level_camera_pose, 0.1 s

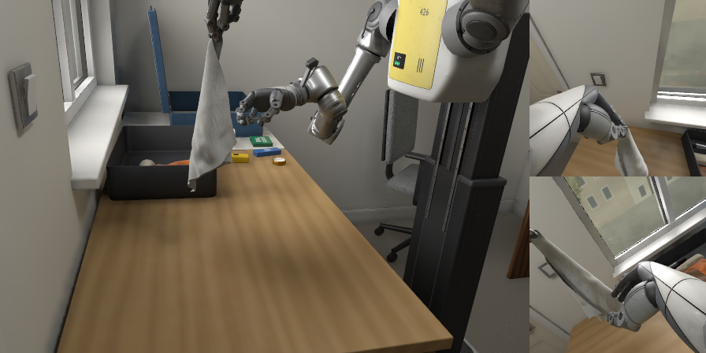R -16 249 1021, -33 42 -85, -93 0 36, 28, tips 15 29 135, 25 73 136, 7 73 135, -11 43 72. L -96 49 920, -31 89 33, 73 0 68, 0, tips 17 -44 135, 21 -54 136, 7 -49 135, -11 -46 60. Base. Camera 551, 2 36 93, 100 -5 0
R496562505467542415407500536028t500500500i500500500m500500500r500500500 L476512480469589533573500568000t500500500i500500500m500500500r500500500 B500500500

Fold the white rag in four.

R495563499462542417409500542027m500499500 Lt504469486i500517493m498511492
